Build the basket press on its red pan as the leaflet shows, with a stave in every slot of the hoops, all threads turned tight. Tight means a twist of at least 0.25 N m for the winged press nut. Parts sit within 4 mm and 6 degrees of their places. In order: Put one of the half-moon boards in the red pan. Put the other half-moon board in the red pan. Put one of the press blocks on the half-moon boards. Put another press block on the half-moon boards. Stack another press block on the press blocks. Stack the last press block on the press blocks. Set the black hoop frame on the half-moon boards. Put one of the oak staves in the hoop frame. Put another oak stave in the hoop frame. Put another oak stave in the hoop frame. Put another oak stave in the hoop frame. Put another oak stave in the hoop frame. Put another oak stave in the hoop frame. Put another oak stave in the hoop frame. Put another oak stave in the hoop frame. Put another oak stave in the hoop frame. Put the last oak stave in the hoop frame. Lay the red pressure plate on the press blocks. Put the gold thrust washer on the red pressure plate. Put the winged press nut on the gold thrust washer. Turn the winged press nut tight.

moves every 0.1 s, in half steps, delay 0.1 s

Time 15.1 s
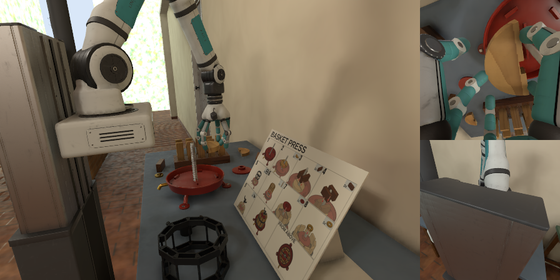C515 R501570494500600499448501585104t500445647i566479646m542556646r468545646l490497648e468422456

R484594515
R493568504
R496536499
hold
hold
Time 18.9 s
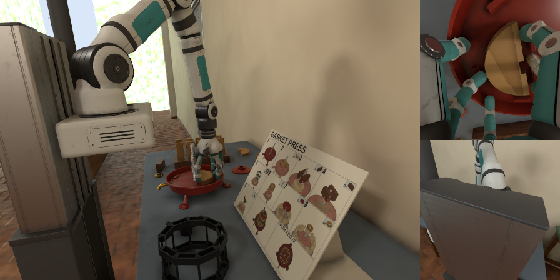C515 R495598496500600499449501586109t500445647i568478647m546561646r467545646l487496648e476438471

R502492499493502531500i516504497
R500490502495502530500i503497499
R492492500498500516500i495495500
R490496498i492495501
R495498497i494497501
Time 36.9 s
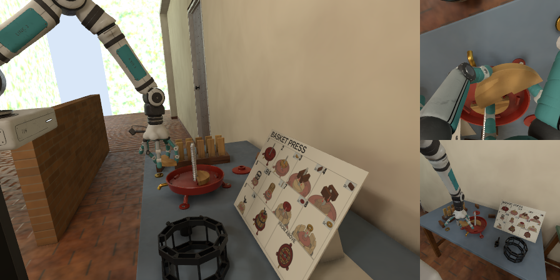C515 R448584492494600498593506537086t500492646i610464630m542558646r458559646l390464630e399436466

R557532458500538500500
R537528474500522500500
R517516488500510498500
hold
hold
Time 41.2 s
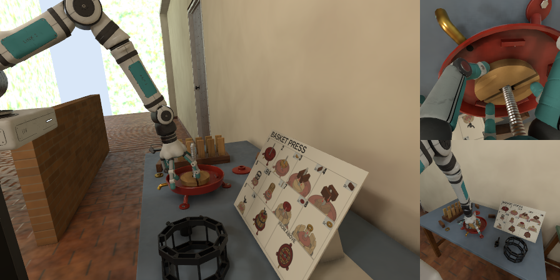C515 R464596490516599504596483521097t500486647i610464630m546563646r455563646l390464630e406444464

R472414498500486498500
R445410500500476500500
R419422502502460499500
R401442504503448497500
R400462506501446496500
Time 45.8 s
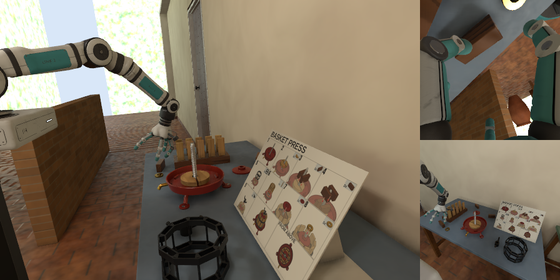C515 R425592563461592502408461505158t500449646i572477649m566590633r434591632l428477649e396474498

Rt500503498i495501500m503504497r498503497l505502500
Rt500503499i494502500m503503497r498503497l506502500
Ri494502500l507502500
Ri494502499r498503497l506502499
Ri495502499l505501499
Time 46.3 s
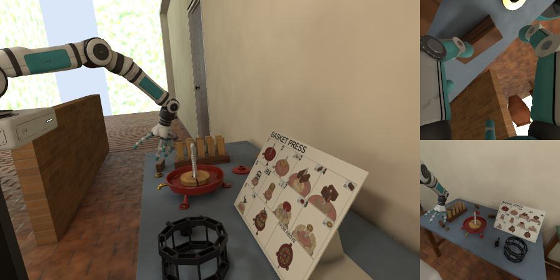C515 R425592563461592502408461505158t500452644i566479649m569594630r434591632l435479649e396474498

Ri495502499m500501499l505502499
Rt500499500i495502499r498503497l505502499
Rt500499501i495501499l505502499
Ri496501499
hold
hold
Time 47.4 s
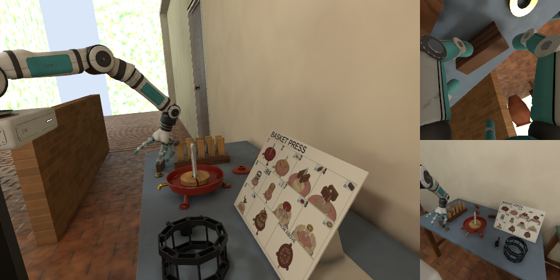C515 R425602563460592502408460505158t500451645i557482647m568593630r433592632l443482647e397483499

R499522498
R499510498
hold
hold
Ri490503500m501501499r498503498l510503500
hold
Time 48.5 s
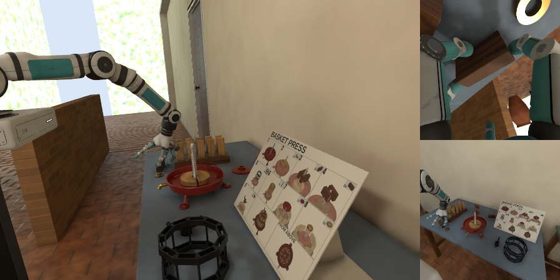C515 R425604563460592502408460505158t500451645i549485647m569595629r431595630l451484647e397485499

Ri487503498l513503498
Rt500499501i486501498l514502498
Ri485500498
hold
hold
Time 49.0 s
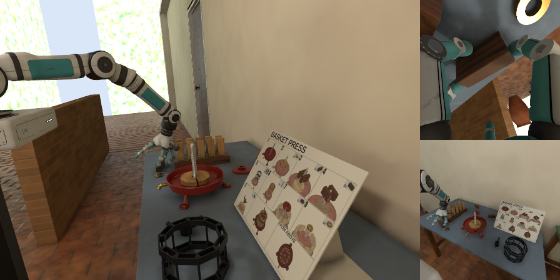C515 R425604563460592502408460505158t500450646i548485647m569595629r431595630l451485647e397485499

R497464493500502498500
R497430487500504498500
R496412464500510500500
R493410441500516502500
R495408423500522500500
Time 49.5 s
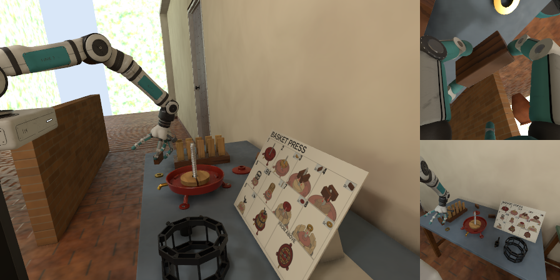C515 R424585554461592506409461514158t500450646i548485647m569595629r431595630l451485647e396464494

R495412406500528500500
R502414396500532502500
R508416395498534501500
R516416397498534501500
R523414401500536502500
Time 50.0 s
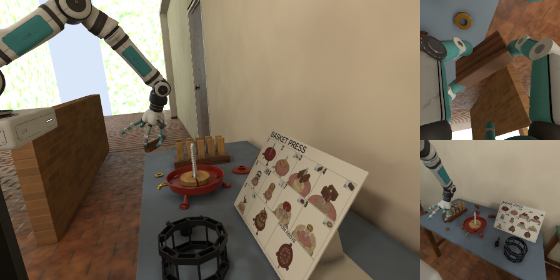C515 R426564530465592517417461539158t500450646i548485647m569595629r431595630l451485647e392434473

R532412405500536502500
R542410409498536500500
R550412415498538500500
R560416419500540502500
R575426423500540502500
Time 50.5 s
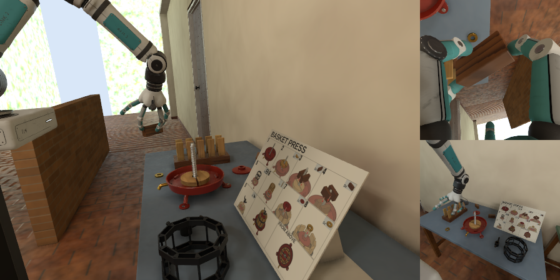C515 R439540506473592529436460566158t500450646i548485647m569595629r431595630l451485647e384419453

R587436426498542501500
R598462432498542500500
R606494440500542500500
R601536454500536500500
R588572465500530500500
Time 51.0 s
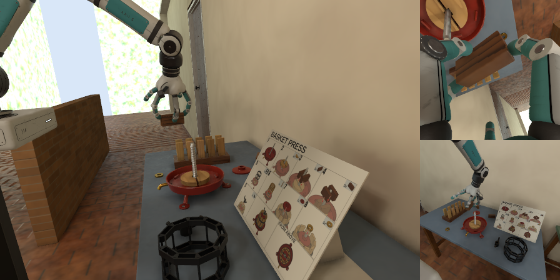C515 R466535489485592537467460586158t500450646i548485647m569595629r431595630l451485647e392423445

R567600478499522498500
R546616486499516498500
R527622492500510498500
R515624495500506498500
R507606497
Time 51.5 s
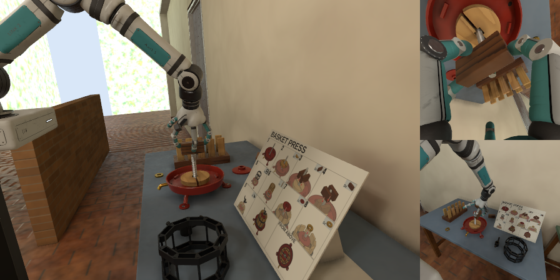C515 R479567485490592538479461590158t500450646i548484647m569595629r431595630l451485647e410441446

R500580498
R499544498
R499514498
hold
R496498499
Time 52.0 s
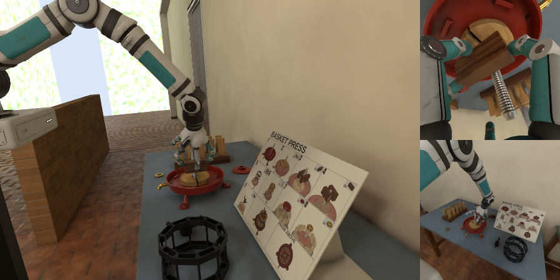C515 R480578485490592538479461590158t500450646i548484647m569595629r431595630l451485647e415448447

hold
R496504507
R496512518
R496522518
R495532511
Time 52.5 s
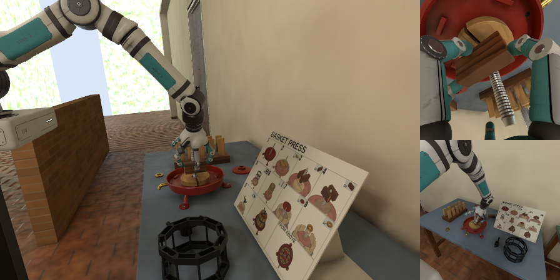C515 R479581488491592538479461590158t500450646i548484647m569595629r431595630l451485647e415450449

R495532503
R498524500
R499512498
hold
hold
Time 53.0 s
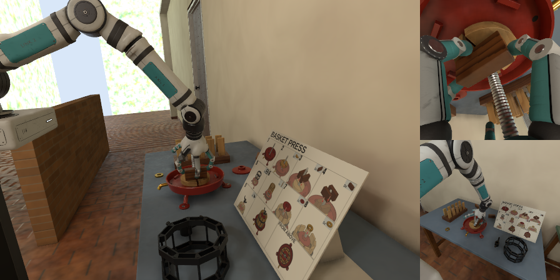C515 R479587489491592538479461590158t500450646i548484647m569595629r431595630l451485647e417454450

Rt500492500i506498500l496499500
Rt500500499i512496500l489497500
Rt500501500i514495500l487496500
R498500500i512496500l488496500
Rt500502500i502499500l498498500
Ri497501500l504500500
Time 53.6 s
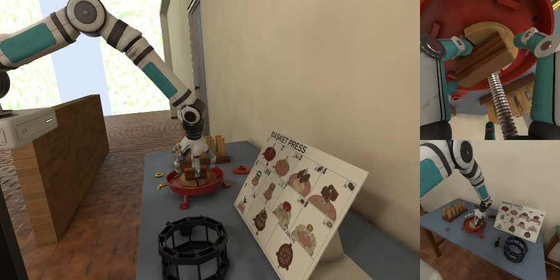C515 R479587489491592538479461590158t500449646i561480647m569595629r431595630l438481647e417454450

hold
Rt500501500i496501500
Rt500502499i498501499l502500499
hold
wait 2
R499472498
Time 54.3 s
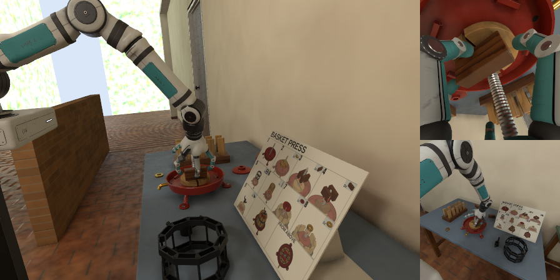C515 R479587489491592538479461590158t500452645i556482647m569595629r431595630l444482646e417454450

R499442498t500499500
R499414498
R499400498t500499501
R499394498
R499400498
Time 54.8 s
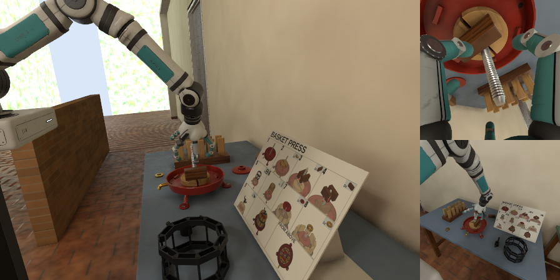C515 R479565489491592538479461590158t500451645i556482646m569595629r431595630l444482646e409440448

R499420498
R500444500
R500472500
R499490498
hold
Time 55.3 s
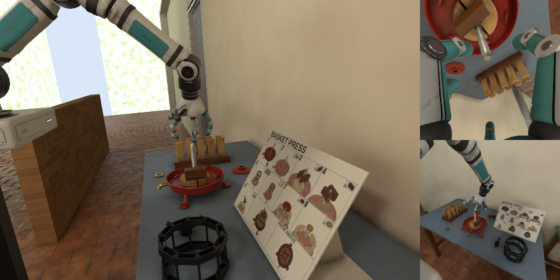C515 R479552489491592538479461590158t500451645i556482646m569595629r431595630l444482646e404434447

hold
Rt500498499m499499500r500499500
Rt500500499m493491508r507490509
Rm492489509r508489509
Rm492489509r508489509
Rm492489508r508489508
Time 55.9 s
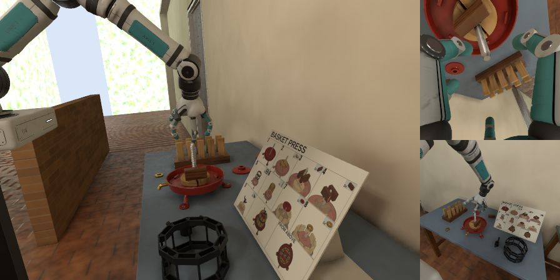C515 R479552489491592538479461590157t500450645i556482646m562585638r438585638l444482646e404434447

Rm491488507r509488507
Rm491488506r509488506
Rt500500501m491488506r509488506
Rt500499501m491488505r509488505
Rt500498501m491488504r509488504
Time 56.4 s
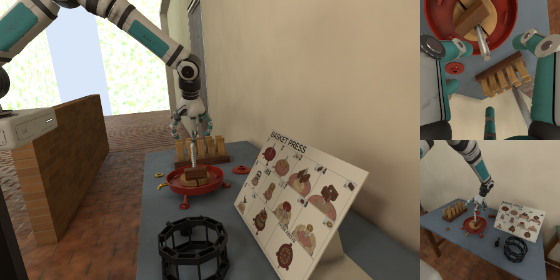C515 R479552489491592538479461590127t500450645i556482646m548566648r452567648l444482646e404434447

Rt500498501m491488503r509488503
Rt500498501m491487503r509487503
Rt500498501m491488502r508488502
Rm493490500r507491500 B504500500
B510500500
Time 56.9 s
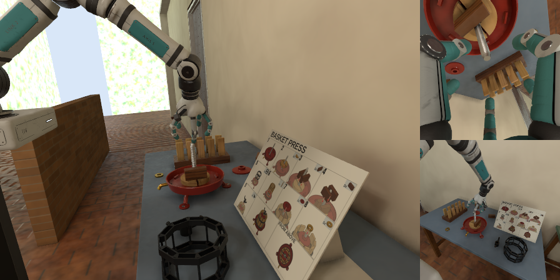C515 R479552489491592538479461590103t500447647i556482646m537551651r463551651l444482646e405434447

Rm497495499r503496499 B518500500
Rm497495499r503495499 B524500500
Rm497495499r503495499 B530500500
Rm497496498r503496498 B536501500
Rm497497498r503496498 B541501499
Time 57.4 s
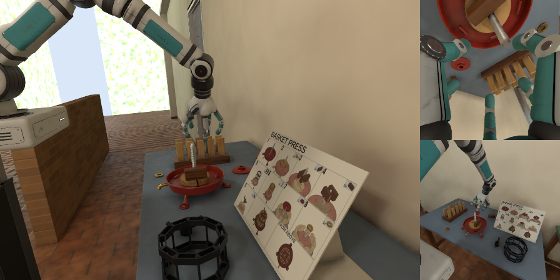C515 R493552492491592538479461590092t500447647i556482646m532543649r468544649l444482646e419434450

Rm497497498r503496498 B544500499
Rm498497499 B546500500
Rm499498499r502498499 B548501500
B548501500
B547500500
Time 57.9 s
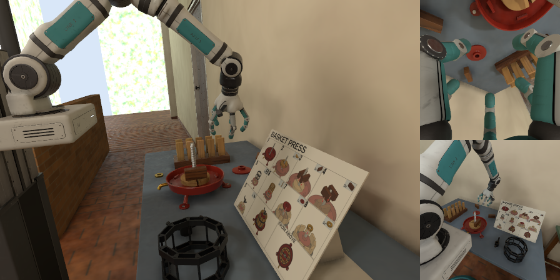C515 R518552498491592538479461590085t500447647i556482646m529540647r471540647l444482646e444434456

B545500499
B542500499
B538500500
B534500500
B528501500
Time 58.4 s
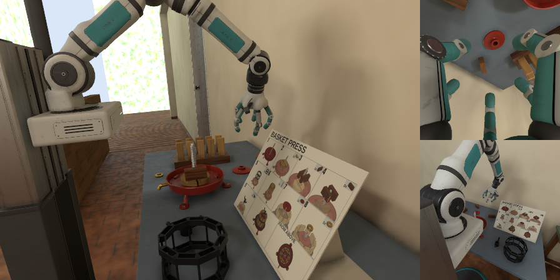C515 R542552503491592538480461590085t500447647i556482646m529539646r471540647l444482646e465434461

B521501500
B514500500
B507500500
hold
hold
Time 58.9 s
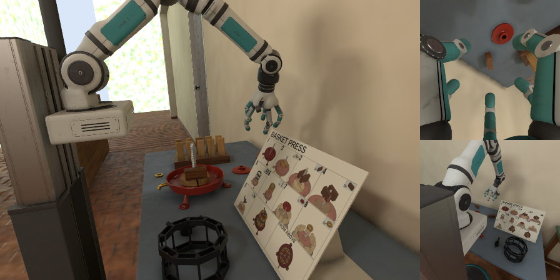C515 R547552505491592538480461590085t500447647i556482646m529539646r471540647l444482646e472434462

hold
hold
hold
hold
hold
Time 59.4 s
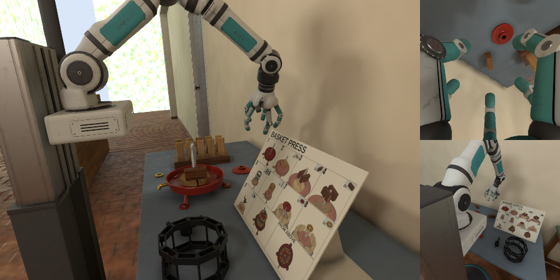C515 R547552505491592538480461590085t500447647i556482646m529539646r471540647l444482646e472434462

R500510516500518500500
R504524536500540500500
R506536555500558500500
R510544566500570500500
R509546570500574498500
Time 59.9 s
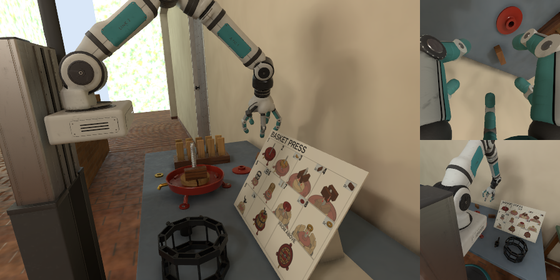C515 R550561518509592538524461589085t500447647i556482646m529539646r471540647l444482646e472435468

R509544568500572498500
R507536557500562498500
R506528546500550498500
R505524540502542498500
R505524540502540498500
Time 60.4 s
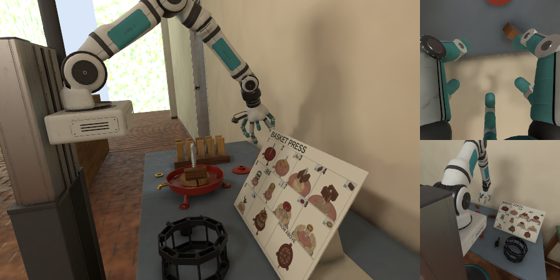C515 R552570532526592529562461568085t500447647i556482646m529539646r471540647l444482646e471441480

R506522536500538498500
R505520534500536500500
R503520531500536500500
R505520532500536500500
R505522534500538500500
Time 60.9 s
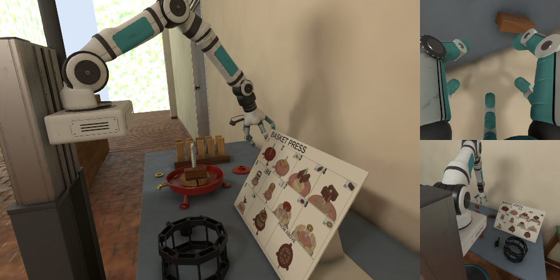C515 R554577541534592519582461543085t500447647i556482646m529539646r471540647l444482646e471448489

R504522536500540498500
R506524538500540498500
R506524538500542500500
R508530547500550500500
R510534556500558498500
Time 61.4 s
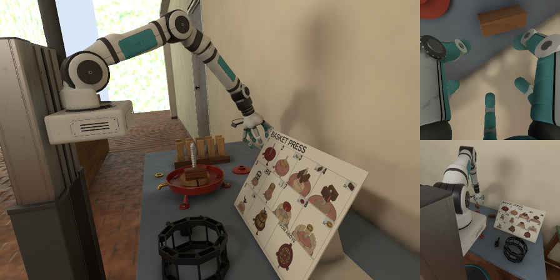C515 R557586554539592501592461502085t500447647i556482646m529539646r471540647l444482646e472462501

R508534553500558498500
R508528545500548500500
R504516528502530500500
R500504510502512498500
hold
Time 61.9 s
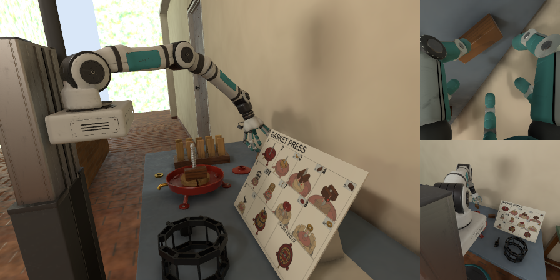C515 R559591563537592489588461473085t500447647i556482646m529539646r471540647l444482646e471482508

hold
hold
R497516497
R495534495500498500500
R497544495
